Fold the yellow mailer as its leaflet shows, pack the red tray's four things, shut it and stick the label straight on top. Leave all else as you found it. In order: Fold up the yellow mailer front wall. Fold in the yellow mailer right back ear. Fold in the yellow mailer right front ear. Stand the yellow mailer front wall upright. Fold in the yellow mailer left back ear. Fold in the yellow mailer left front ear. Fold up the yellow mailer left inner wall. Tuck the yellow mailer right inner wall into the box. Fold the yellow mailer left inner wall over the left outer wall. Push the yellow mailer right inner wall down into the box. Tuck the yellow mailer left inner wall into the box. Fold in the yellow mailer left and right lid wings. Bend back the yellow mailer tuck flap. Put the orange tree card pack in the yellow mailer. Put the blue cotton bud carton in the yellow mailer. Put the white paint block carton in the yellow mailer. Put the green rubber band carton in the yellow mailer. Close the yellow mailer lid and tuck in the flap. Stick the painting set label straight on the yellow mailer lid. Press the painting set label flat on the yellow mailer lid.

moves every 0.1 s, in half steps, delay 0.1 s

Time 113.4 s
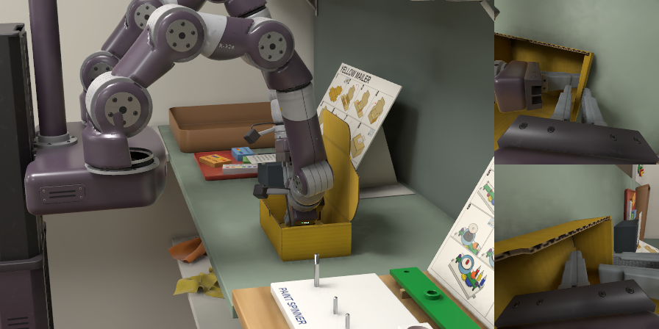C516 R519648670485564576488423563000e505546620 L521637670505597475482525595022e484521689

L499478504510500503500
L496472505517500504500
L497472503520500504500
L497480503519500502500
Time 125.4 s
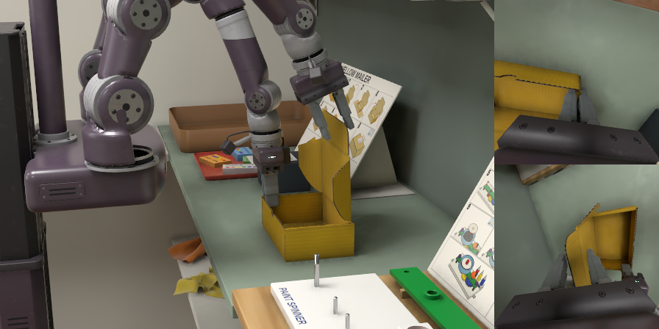C516 R541592637537593507409537483039e470495613 L509638669506600501481500598008e473520678

R469502490498502509500
R465506492498502509500 L497506500
R475504495499500507497
hold
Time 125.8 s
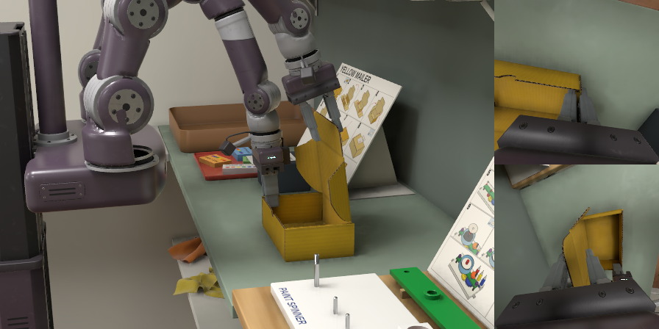C516 R535592635531595505407532484033e468494612 L509639669507600502481500598009e473520678

R497500500500500500497
hold
R497498500500500500497
hold
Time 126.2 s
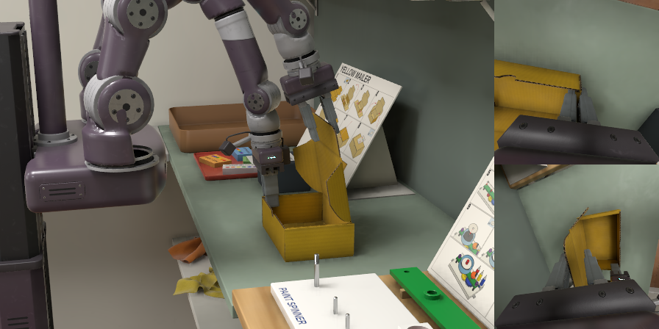C516 R535593635531595506406531483027e468494612 L509639669507600502481500598009e473520678

R499498502500500500497
hold
R497500500500500500497
hold
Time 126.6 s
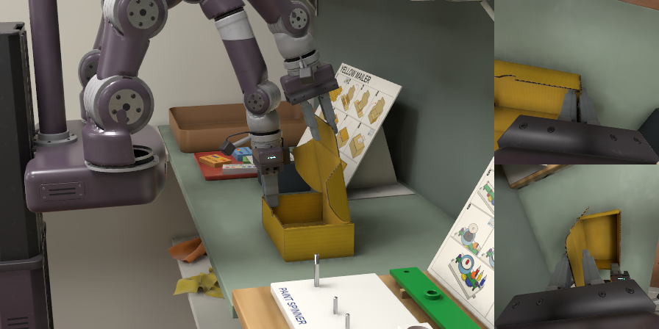C516 R535592635530595506406531483021e468494612 L509639669507600502481500598009e473520678

R498498499500500500497
hold
R498498499500500500497
hold
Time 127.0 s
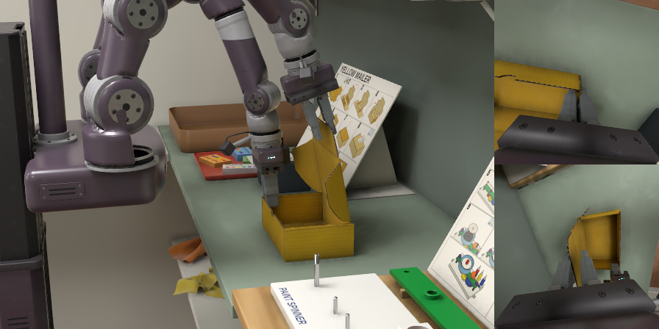C516 R535592635530595506406531483016e468494612 L509639669507600502481500598009e473520678

R497500500500500500497
hold
R497498500500500500497
hold
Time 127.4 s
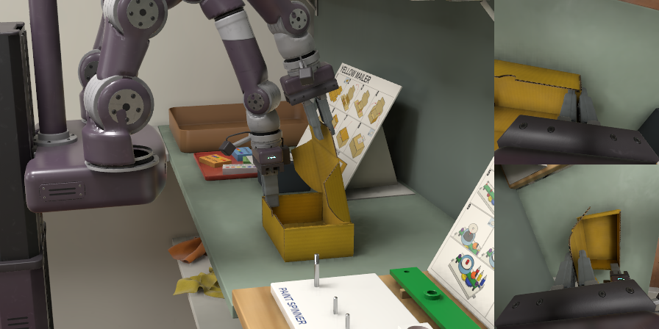C516 R535593635530595506406531483010e468494612 L509639669507600502481500598009e473520678

R499498502500500500497 L497506500499500502500
hold
R499500502500500500497
L497506500500500500500
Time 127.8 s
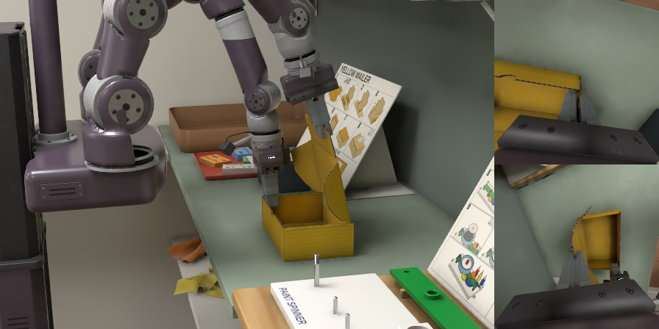C516 R535592635530595506406531483002e468494612 L509639669507600501481500598009e473520678

hold
R500500500
R507498501501502493500
R516498503501502483508
R522500502503502474500
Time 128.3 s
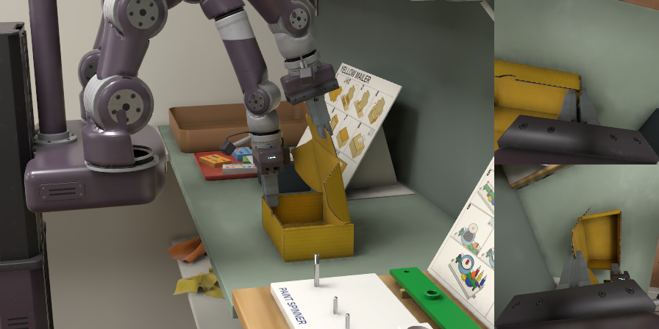C516 R535592635531595506407532483002e468494612 L509639669507600501482500598009e473520678

R522500502504502467500
R522502502505500465500
R520504504505500468508
R520506504506500474500
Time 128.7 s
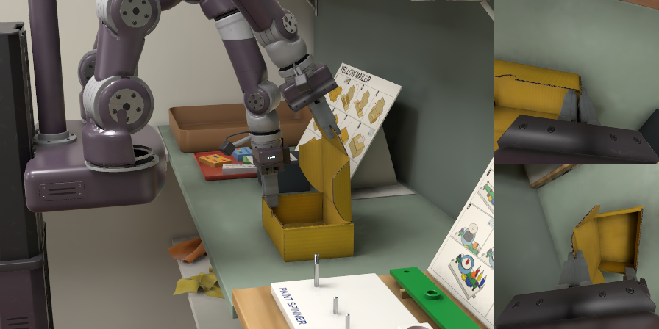C516 R539592636550586508415551485003e466494612 L509639669507600501482500598009e473520678

R520508504505500478500
R522508502505500481500
R522508502502500481500e488538496
R523510501504500480500e505524504
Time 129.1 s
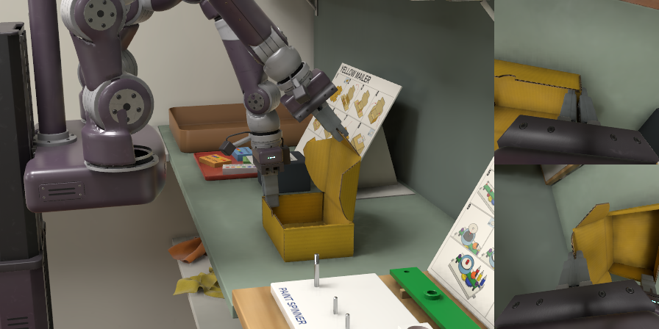C516 R543594637563577511424564487003e460503610 L509639669507600501482500598009e473520678

R527516501503500477500e515524507 Le503504497
R532518505505500475500
R532520505506500474500e518540510
R536530506506500471500e536544516 Le507504498
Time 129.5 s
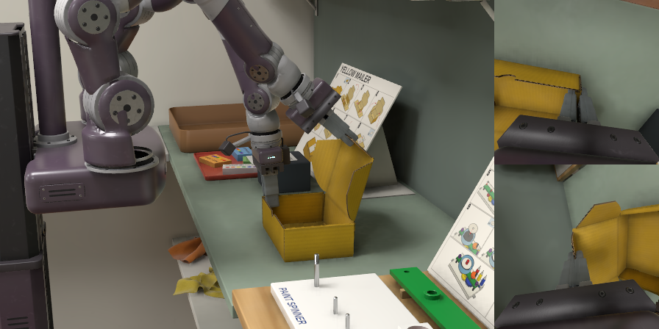C516 R549596638574566513435575488003e462509610 L509639669507600501482500598009e473520678

R542540508507500467500
R542550508508500462500e563568528
R536552506506500464500
R529550506507500467500
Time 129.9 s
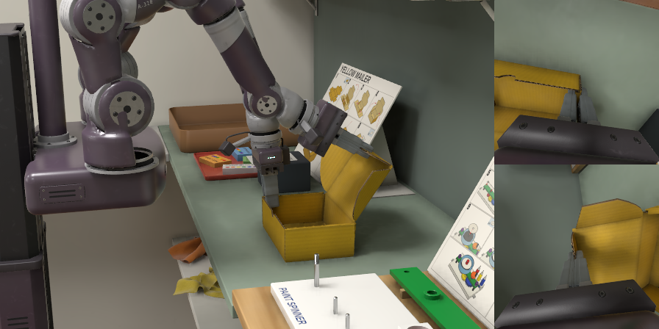C516 R557603639587547515454588492003e471520614 L509639669508600501481500598009e474520678

R520544504505500475500
R504514501500500500500e493520496 Le505504497
R485476496495500532500e460446480 Le506504499
R467446493492500551500
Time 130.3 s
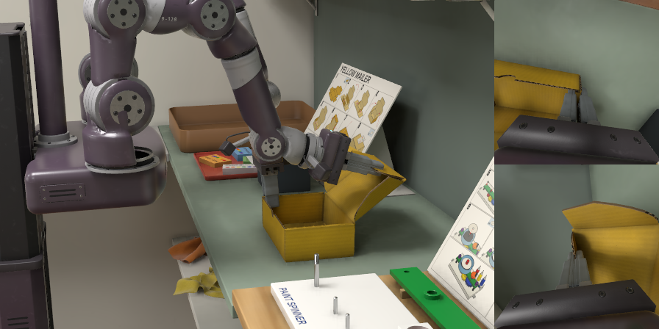C516 R562611640593532517469595494003e478532617 L509639669507600501481500598009e474520678

R455438492492502551500
R451446491492502545500
R451452491493500543527 L496504502502500501521
R463468495496500530500
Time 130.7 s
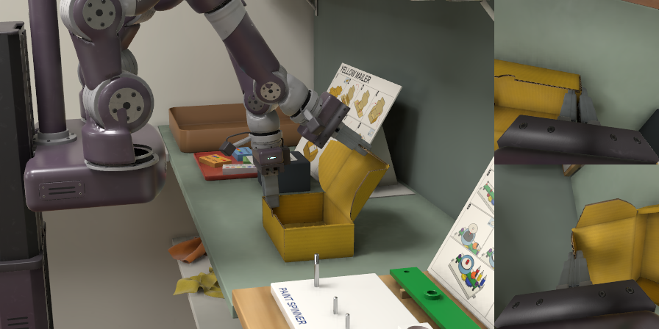C516 R553600638577563513438578489003e467511613 L509639669507600501481500598009e474520678

R483484499
R494496501500500503500
R497498500
R481480495499502502500 L499472504
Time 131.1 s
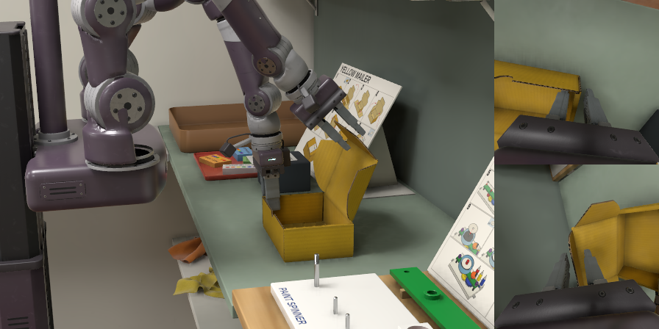C516 R549596638567573512428568487030e466503612 L509640669506600502481500598030e474520678

R456454485499504504500 L501436508
R451454475498506509500 L498432519
R464478471499508514500 L494458529
R482498468499510517500 L497484536
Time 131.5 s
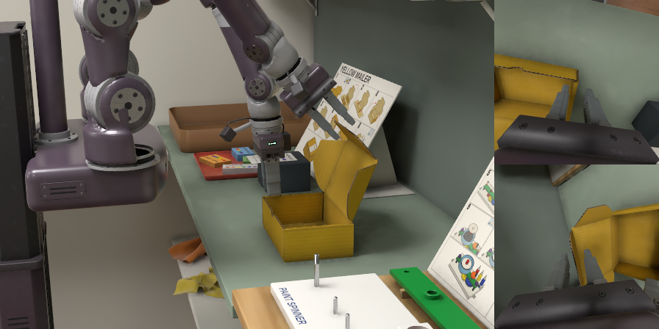C516 R542589635565575511426566489030e461495610 L509630671507600501482500598030e470514680

R491506467499512517500 L498494537
R489506466498512519500 L495494537
R485504467499512517500 L494492536
R482502468500512518500 L491490536
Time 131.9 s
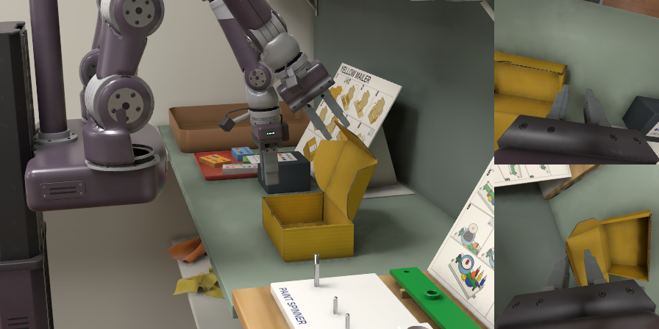C516 R540589628556583505417556494030e463490609 L509628678507600501482500598030e468511685

R484510459507524523500 L483488559
R489524450518546532497e512502494 L476490596e477490554
R496534448525562536500e546518488 L468490621500502500500
R501538452528570536497 L464490630502504501500
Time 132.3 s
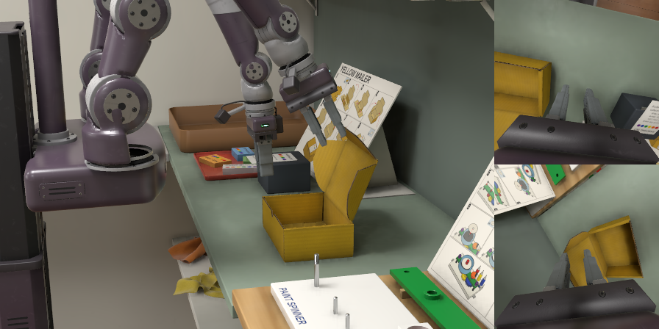C516 R537592619542591501410541514027e465491607 L506626691507600501482500598030e465509692

R505540453530574532500 L461492631503518503500
R504542451530576532497 L459496629503536503507
R504540451530576532500 L459498629505556504500
R505540453530574530497 L459500629505572507510
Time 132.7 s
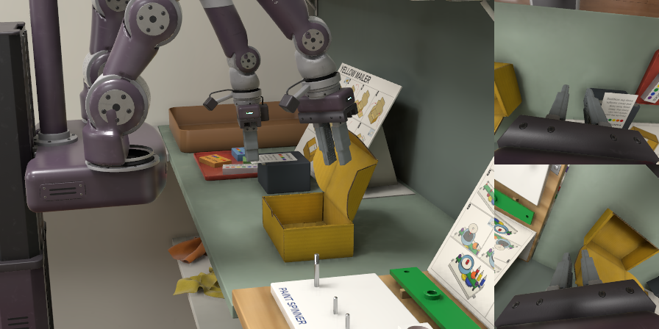C516 R538600609519598506425510565021e477496603 L499624718507600499495501600037e460508707

R505540453530574530500 L458500631505582507500
R505540453530574530497 L459500632505584507509
R503530464522556523500 L458500631505582507500
R500514482510526510497 L459502629505580507510
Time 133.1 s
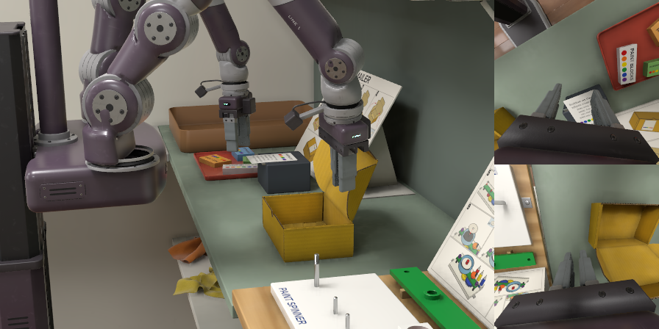C516 R540609599504597523470480593015e489504593 L491625745503600498548500587056e457510722

R498500496502506501500 L459508629505564504500
R496498502500500500497 L461516631503542503500
L462526629503522503500
R499500502498498499497 L465534626
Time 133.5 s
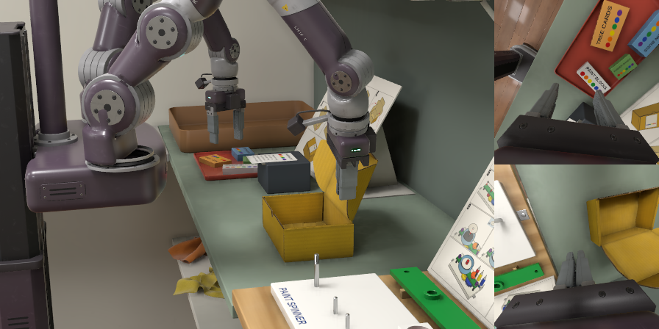C516 R540611597502596527483474595008e492506590 L483626772500600498582501557066e454516737

L470548607
R498498499500500500500 L479564583503500500503
L487554551
L492526522
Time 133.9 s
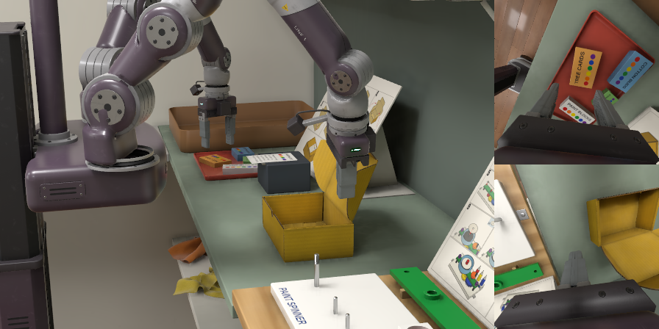C516 R540611597502596527482474595000e492506591 L477636794500600498584501554069e453530751

L497504503
hold
hold
L500498500
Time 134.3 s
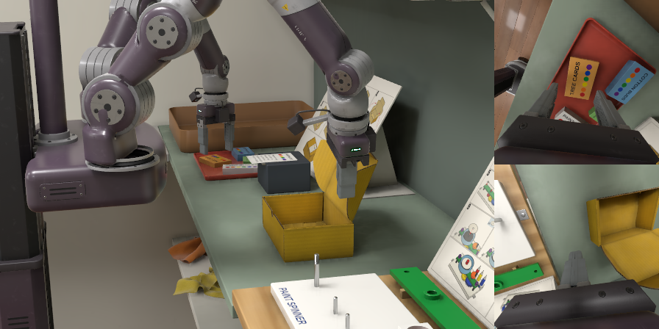C516 R540611597502596527482474595000e492506591 L476640797500600499584501554069e453533754

hold
hold
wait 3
R497498497 L498498496
R497498495
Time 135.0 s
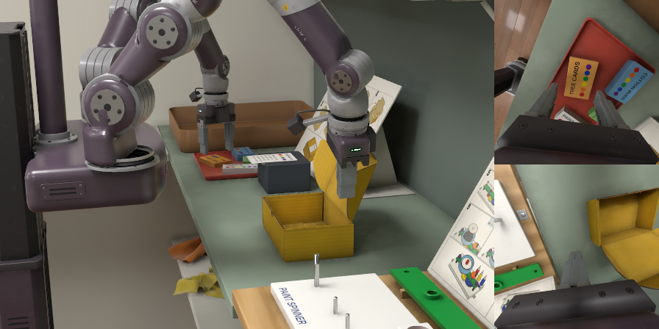C516 R540611597502596527482474595000e492506591 L477640797500600500584500554069e453533754

hold
hold
hold
L503526503
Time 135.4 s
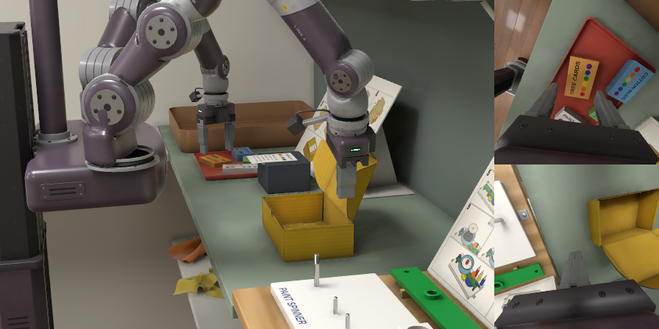C516 R540611596502596527482474595000e491506590 L477640796500600500584500554069e453533753

L506550505
L505546504500502500500
L500524500501502498460
L497508497501500498460
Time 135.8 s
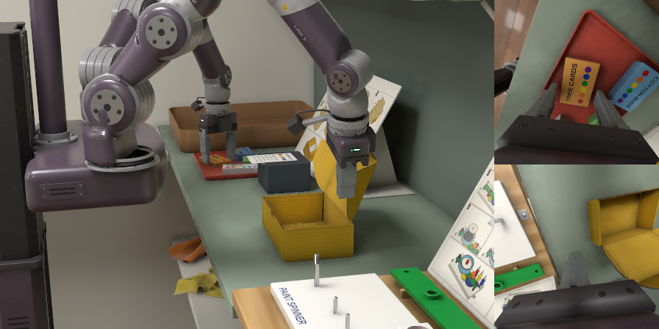C516 R540611597502596527482474595000e491506590 L478647797500600499584501554069e455539756

L497500497503500500460
L500498497502500501490
L501490496500500500490
L502452488500500500490
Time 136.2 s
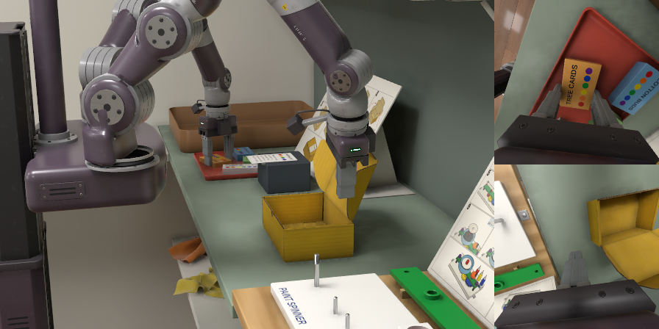C516 R540611596502596527482474595000e491506590 L478649797500600500585500553054e455540756

L506410471
L521398437
L536412403498498499500
L545432382497486500500
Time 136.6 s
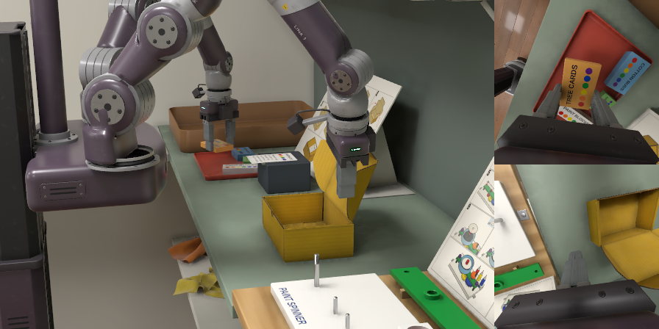C516 R540611597502596527482474595000e491506590 L480635791500600501585499553054e454528749

L547450373497472500500
L547472366497450500500
L547488363498432499500
R497498500 L548498361498422499500
